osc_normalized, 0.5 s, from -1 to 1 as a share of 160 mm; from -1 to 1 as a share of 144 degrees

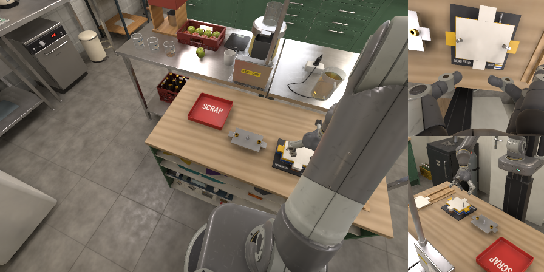R 483 -158 996, 0 1 -100, -6 -100 -1, 54, tips 0 -42 168, 30 125 157, 0 35 161, -30 119 162. Base. Camera 7 174 1729, 53 14 -83, 26 -97 0

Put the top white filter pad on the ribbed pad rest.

[-0.024, -0.061, -0.065, 0.003, 0.000, -0.029, 0.36, 0.000, 0.010, -0.006, 0.000, -0.003, -0.006, 0.000, -0.006, 0.000, 0.000, -0.001, 0.008, 0.000, 0.000, 0.000]
